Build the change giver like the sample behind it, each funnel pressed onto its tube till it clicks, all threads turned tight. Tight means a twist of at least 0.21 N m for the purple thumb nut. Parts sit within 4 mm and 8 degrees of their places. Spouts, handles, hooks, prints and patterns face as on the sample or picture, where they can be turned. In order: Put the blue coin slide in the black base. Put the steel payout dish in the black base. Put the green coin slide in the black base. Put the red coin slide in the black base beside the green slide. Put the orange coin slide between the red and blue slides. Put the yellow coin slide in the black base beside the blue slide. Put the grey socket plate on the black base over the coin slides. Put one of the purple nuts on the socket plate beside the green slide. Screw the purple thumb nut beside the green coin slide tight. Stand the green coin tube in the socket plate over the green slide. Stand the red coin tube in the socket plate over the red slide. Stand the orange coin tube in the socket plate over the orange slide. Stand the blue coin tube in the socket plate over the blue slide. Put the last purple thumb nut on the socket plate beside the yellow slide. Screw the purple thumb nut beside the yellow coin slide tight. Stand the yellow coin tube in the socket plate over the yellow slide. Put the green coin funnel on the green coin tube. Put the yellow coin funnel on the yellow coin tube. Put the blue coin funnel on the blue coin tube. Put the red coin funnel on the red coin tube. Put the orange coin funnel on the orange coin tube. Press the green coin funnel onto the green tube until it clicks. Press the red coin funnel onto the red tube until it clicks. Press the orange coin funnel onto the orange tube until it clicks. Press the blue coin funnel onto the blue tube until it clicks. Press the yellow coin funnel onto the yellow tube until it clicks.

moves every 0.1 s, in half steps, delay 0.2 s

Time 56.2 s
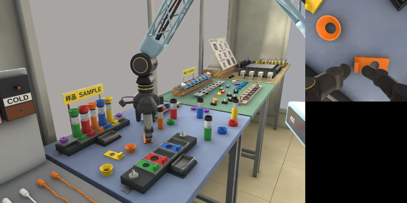C518 R491597445500600500489500599018t500478676i530625657m500520678r470625657e558436421

R500504500t500505500m500495500
Rt500505500m500495500
Rt500500499m500496500
Rt500505498i500499501m500495498
R500498500t500512494i500494505m500483492r500496503
R500476498t500520491i500493506m500474486r500493506
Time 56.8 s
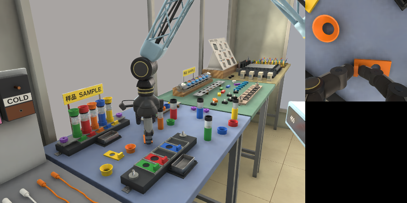C518 R491600445500600501489499599005t500484676i530625657m500512678r470625657e557438422

R503448495498498500500t500521490i500493506m500471484r500492507
R513420483500488500500i500492506r500492506
R523408465502476500500i500492506r500492506
R539424434502456500500i500492506r500492506
R553452410502442500500i500492505r500492505
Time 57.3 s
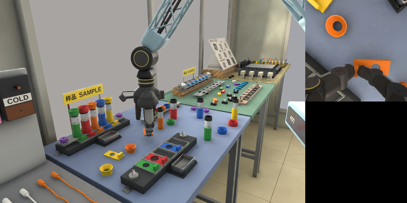C518 R492589442500600500484500599001t500486675i530615664m500511677r470615665e563433419

R560488402502434500500i500492505r500492505
R560508400502434500500i500492505r500496502
R557522405502438500500i500492504r500495503
R550530416502446500500r500495503
R536538439502462500500
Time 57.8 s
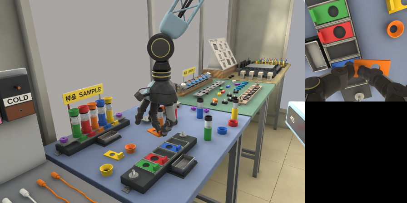C518 R505582419498600502437497578001t500486675i530604672m500511677r470605671e578422409

R521542464500476500500i500495502m500471484
R508528485e481510510
R503510497e493506511
R502500500
R500500498500500500500
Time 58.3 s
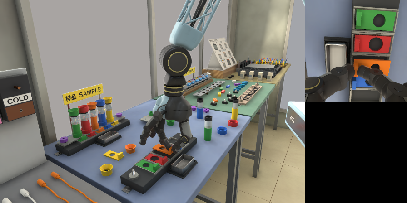C518 R511590408496600503420495559001t500486675i530596676m500511677r470601674e576422406

R500500500
hold
R500502500
R499506498
R499512498
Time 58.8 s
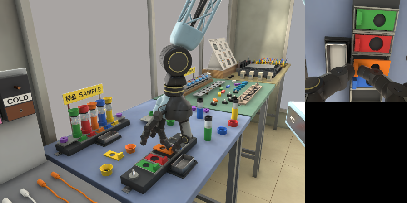C518 R511590408496600503420496559001t500486675i530595676m500511677r470601674e576422406

R498516500
R500518500
R500516500
R500510500
hold
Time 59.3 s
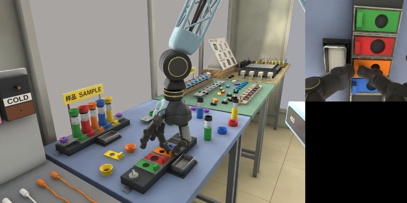C518 R511593407497600503420496559001t500486675i530595676m500511677r470601674e573423407

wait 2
Rt500510496m500485493
R500500500t500499500m500499500
Rm500501500
Rt500499500
R500500500
Rt500499500m500501500
Rt500495500i500502499m500505500r500502499
R500496500t500490500i500515492m500510500r500512492
R498480501t500489500i500517491m500512500r500518488
R489460503502498499500t500492500i500516490m500508500r500518487
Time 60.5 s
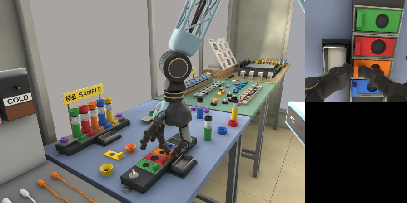C518 R511594408496600503420496559007t500483676i530595676m500514678r470601674e572424407

R459450508508498494500t500496500i500516489r500513490
R424454514513496489500i500513490r500508493
R394476519516496485500i500510492
R386496521518496484500e411552492
R386510521521496483500i500504496r500502499e397564493
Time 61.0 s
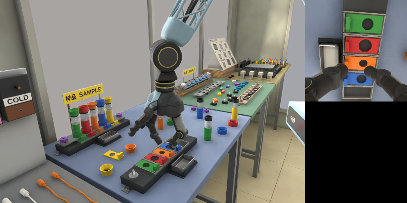C518 R503585409500600507419496558028t500473676i530621661m500525678r470621660e573423404

R387518521520496484500i500503497
R396524519518496486500
R407528518517496488500
R431532514513496491500i500503497
R455534507509498496500
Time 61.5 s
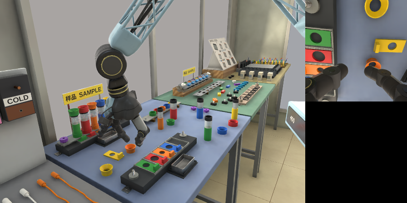C518 R476587416515596522417500555028t500473676i530620661m500525678r470625657e549438403

R480524505504498499500i500503497
Ri500506495
hold
hold
hold
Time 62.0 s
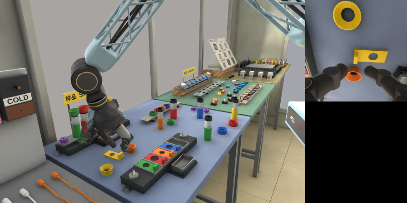C518 R465593418519594529416501554028t500473676i530618663m500525678r470625657e538449401

R500510500t500502500
R502518500t500505500m500496500
R502528499
R502530499502500500500t500505500
R500526500t500505500m500496500
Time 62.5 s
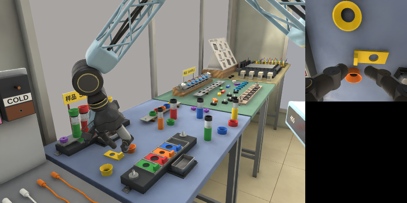C518 R465595418519594529415500553026t500475676i530624657m500524678r470625657e537450401

R500520500t500505500m500496500
R500510502t500505500
Rt500505500m500496500
Rt500505500m500497501
Rt500499500m500497501
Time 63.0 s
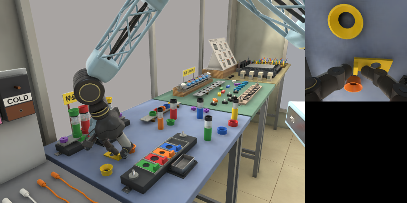C518 R466600418519594530415500553013t500482676i530624657m500518677r470625657e535452400

Rt500499500m500497501
R502498500m500496501
R504476501m500496501
R512450501m500495500
R538428505500502500500t500501499m500498499e554446507
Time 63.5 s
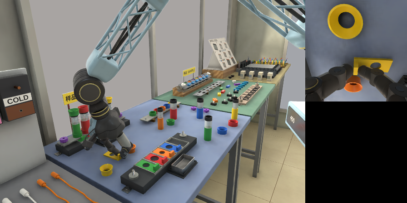C518 R466600418519594530415500553007t500482676i530624657m500513678r470625657e535452400

R569424511500502500500t500509497i500498501m500488494r500497503
R597438516501502502500t500517493i500495504m500477488r500493506
R614458516501502502500t500522490i500492507m500470483r500493506
R622478516502504500500i500492506r500492506
R624486516i500492506r500492506
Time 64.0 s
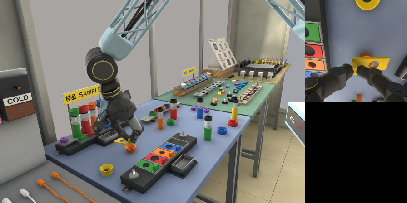C518 R478585420517594530416498554002t500484676i530622659m500510678r470623659e549438400

R624492516502504500500t500519491i500491507r500492506
R620498515i500496503r500492505
R610510515500504500500r500492505
R594524513500504500500r500492505e532482504
R564538510r500492505
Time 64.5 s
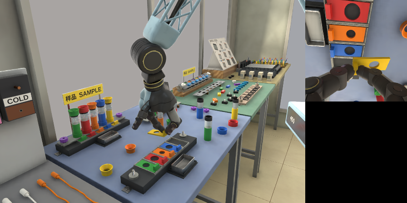C518 R509581423516594531417496556001t500485675i530608670m500510677r470611668e569424397

R536546505
R514534501
hold
hold
hold
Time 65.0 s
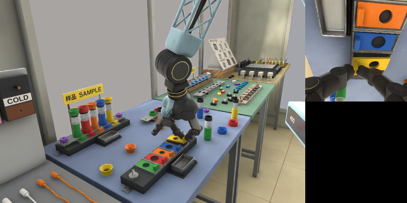C518 R523590425517594531418496558001t500485675i530609670m500510677r470600674e570424398

hold
hold
R498504501503498503500
R495508503506498508500
R498512501
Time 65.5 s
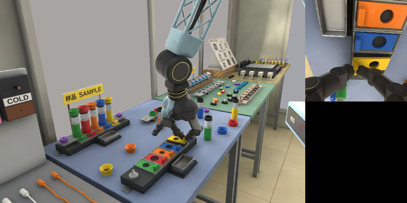C518 R524589425517594531418496558001t500485675i530609670m500510677r470600675e570424398

R500514500
R500516500
R498516500
R500510500
hold
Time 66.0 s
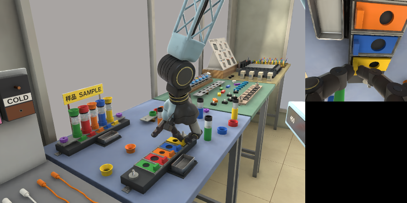C518 R523593425513593534418491557001t500485675i530609670m500510677r470600675e567425396

hold
R500504500t500515493i500499500m500478489
R502502499t500505498i500499500m500492497
Rt500499500i500501500m500500501
Ri500500501m500501500
Rt500499500i500498502
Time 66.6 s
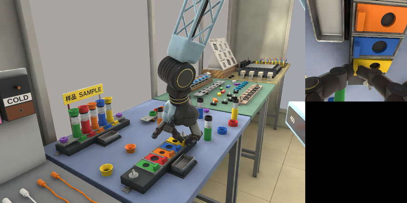C518 R523593425513593534418491557002t500485675i530607671m500510677r470600675e567425395

Rt500499500i500499501
Rt500497500i500501500m500502500
R500498500t500492500i500507495m500509500r500508495
R499476506t500489500i500512491m500515501r500514491
R498450516498500501500t500487500i500509493m500517501r500515490
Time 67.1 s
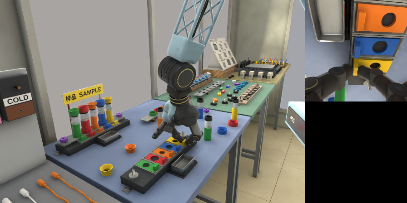C518 R523593425513593534418491557006t500482676i530607671m500512677r470600675e567425395

R494434550495500503500i500506495m500512501r500515490
R489434586493500502500t500495500i500505496m500506500r500512490
R484448615491502504500i500506495r500509492
R483464626489502503500i500506495r500506495
R482478631488502505500i500505496
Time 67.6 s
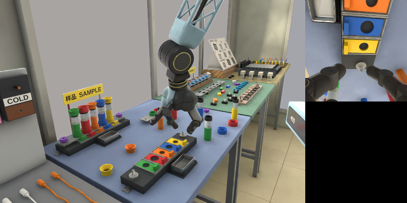C518 R522582434512594531418492557037t500469676i530613667m500529678r470619662e578420399

R482482631488500505500i500505496e510512577
R484484632488500505500e509516579
R483482636488500505500i500505496e507520580
R483484636488500505500i500505496e505526580
R482484631490500506500i500505495e505528580
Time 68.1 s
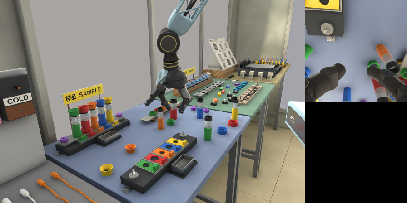C518 R518575466508598520419495558037t500469676i530619662m500530678r470625657e582421417

R484484632490502506500
R482484631488502505500i500504496
R482488631488500505500
R483494628490500506500i500505496
R484514615491500504500i500505496
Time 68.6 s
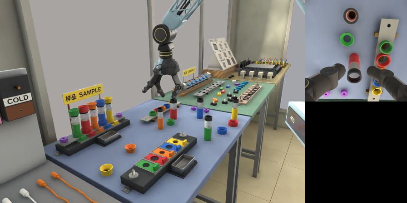C518 R515571500505599510420498559037t500469676i530620661m500530678r470625657e583429438

R485536599493502504500
R490560572495500503500i500501499
R495570546497500503500i500501499
R497570520
R498560508e491528527
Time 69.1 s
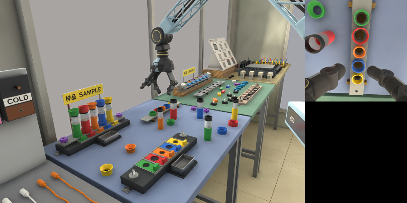C518 R511575526501600502420500560037t500469676i530624658m500530678r470625657e581444458

R500536500
hold
hold
hold
R502510499t500501500i500501499m500499500
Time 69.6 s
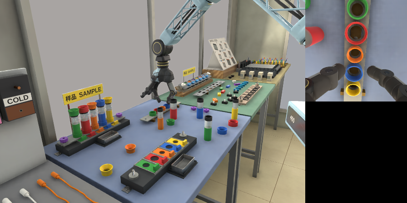C518 R511589530500600501420500559037t500469676i530624658m500530678r470625657e579451465

R504520499t500504500m500496500
R502528499498500500500
R502530500t500504500m500496500
R500528500t500504500m500496500
R500522498t500504500m500496500
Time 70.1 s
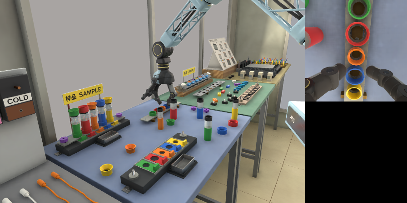C518 R512593530501600500420500559032t500471676i530623659m500527678r470625657e578452466

R500510498t500504500m500496500
Rt500504500m500496500
Rt500504500m500496500
Rt500504500m500496500
Rt500499500m500496500
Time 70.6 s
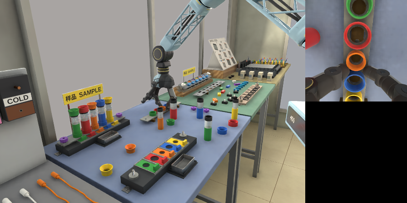C518 R512597530500600500420500559022t500476676i530623659m500522678r470625657e577455467

Rm500496500
Rm500496500
Rm500496500
Rm500496500
R500496500m500496500
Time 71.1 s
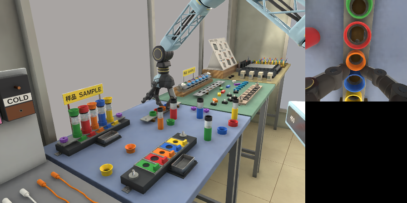C518 R512597530500600500420500559017t500477676i530623659m500518678r470625657e577455467

R500476500t500505498m500493497
R500448498t500517494i500499501m500477489r500496503
R501420486t500527488i500495504m500465479r500493506
R500410473t500524490i500491507m500470482r500493506
R498414450t500495503i500504497m500510506r500503497
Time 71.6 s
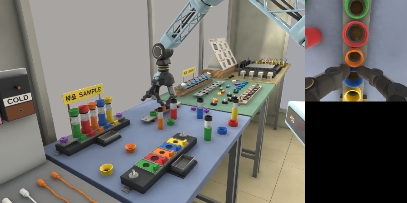C518 R512592530500600500420500559005t500480674i530622659m500508675r470624658e578452465

R497428431t500497503m500506506
R499456432t500499502r500506495
R499482463t500502501m500500502
Rt500503501
Rt500504500
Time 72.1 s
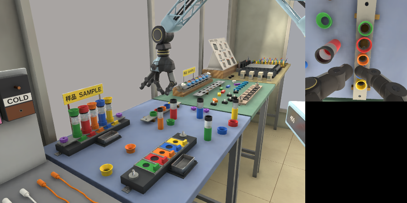C518 R511573517500600501420500559002t500482675i530623658m500508678r470624658e583439453

R500500500t500504500
Rt500505500
Rt500505500
Rt500501500m500503500
R501512513t500497500m500506500
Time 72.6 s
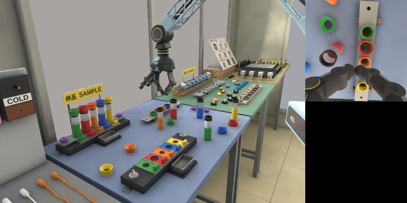C518 R511573516500600500420500560000t500486676i530624657m500507678r470625657e583438452

R501528527t500493500m500509500
R502552548t500490500m500511500
R504566559t500488500m500512500
R503566554t500487500m500512500
R503556538t500489500m500510500
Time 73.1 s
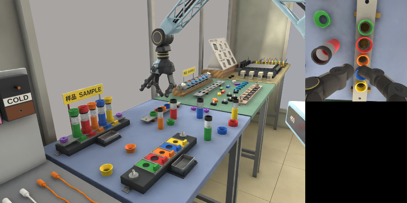C518 R511578521501600500420501560010t500483676i530624657m500516678r470625657e581442456

R502534517
hold
hold
R500498498500498500500
R500500500
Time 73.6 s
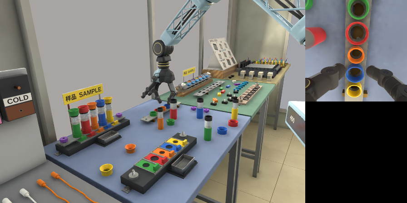C518 R512590530501600500420501559036t500469676i530624657m500529678r470625657e578451464

hold
hold
hold
R500508500t500504500m500497500
R500518500t500506500m500494500
R500528500
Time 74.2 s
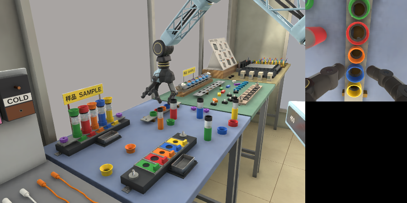C518 R512590530501600500419501559037t500468676i530624657m500529678r470625657e578451464

R500530500t500506500m500494500
R500526500t500506500m500494500
R500520500t500506500m500494500
R500510500t500506500m500494500
R502506499t500501500m500495500
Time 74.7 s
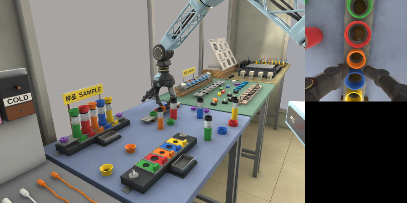C518 R512596530501600500419501559023t500476676i530624657m500522678r470625657e577454466

Rm500495500
Rt500500499m500495500
Rt500508497i500500501m500493497
Rt500520492i500494505m500476488r500497503
Rt500531485i500493506m500461477r500493506
